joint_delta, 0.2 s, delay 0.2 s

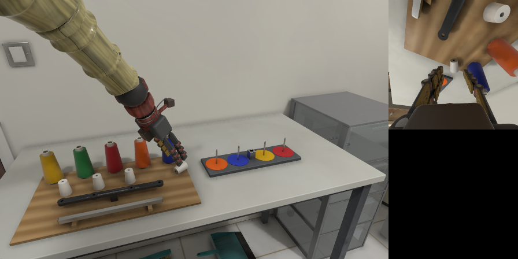R joints 26 -17 62 86 -29 29 -125, 513 -312 95, 24 -38 -89, 85 52 0, 55. Torso joints 105. Camera -155 -194 506, 87 -25 -43, -29 -96 -2

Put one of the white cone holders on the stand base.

R490476525511457483548499
